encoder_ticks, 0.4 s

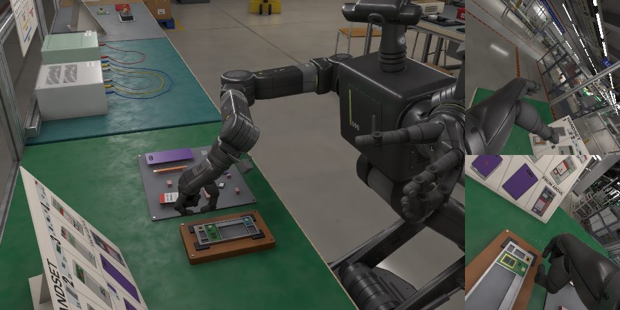R joints 96 4 -88 81 49 -83 78, 586 76 42, 3 -1 -100, 100 0 3, 7, tips 17 31 106, 18 63 108, 6 43 74, -10 40 65, -22 40 58. L joints 17 76 45 133 41 -95 133, 417 495 381, 99 -6 -15, -4 -99 11, 96, tips 15 12 123, 21 -106 124, 4 -106 125, -13 -107 122, -28 -104 102. Torso joints 180. Base. Camera 752 903 665, -26 -84 -48, -96 30 0
3146,2099,1051,2971,2604,1101,2936,7,17,31,106,18,63,108,6,43,74,-10,40,65,-22,40,58,2238,2910,2565,3565,2516,968,3564,96,15,12,123,21,-106,124,4,-106,125,-13,-107,122,-28,-104,102,180,0,0,2048

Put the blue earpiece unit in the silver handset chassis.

3145,2110,1051,2989,2604,1097,2940,8,17,29,106,18,64,108,6,43,74,-10,40,66,-21,40,59,2238,2910,2565,3565,2516,968,3564,96,15,12,123,21,-106,124,4,-106,125,-13,-107,122,-28,-104,102,180,0,0,2048
